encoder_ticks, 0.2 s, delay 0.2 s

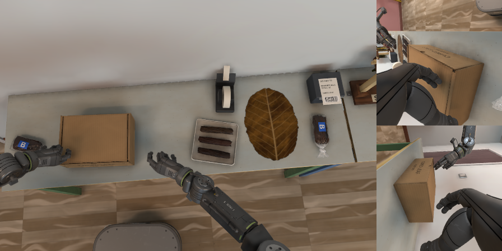R joints 20 66 -60 110 0 8 3, 460 -183 128, 74 21 -64, 1 95 32, 63, tips 13 2 104, 20 77 105, 5 77 105, -8 34 55, -18 33 50. L joints 46 60 -74 110 -117 38 111, 491 192 121, 63 10 -77, 18 94 27, 63, tips 12 -1 105, 19 -76 105, 6 -77 106, -8 -33 55, -18 -32 50. Torso joints 768. Base. Camera 267 -281 1231, 26 1 -96, -2 -100 -1
2279,2795,1366,3296,2046,2136,2083,63,13,2,104,20,77,105,5,77,105,-8,34,55,-18,33,50,2577,2727,1208,3297,719,2475,3315,63,12,-1,105,19,-76,105,6,-77,106,-8,-33,55,-18,-32,50,768,0,0,2048

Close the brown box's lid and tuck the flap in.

1986,2715,1700,3233,2178,2228,2015,63,13,2,104,20,77,105,5,78,105,-8,33,55,-18,33,49,2606,2732,1211,3326,723,2512,3345,64,12,-2,105,21,-78,106,6,-77,106,-8,-33,55,-18,-32,50,769,0,0,2048
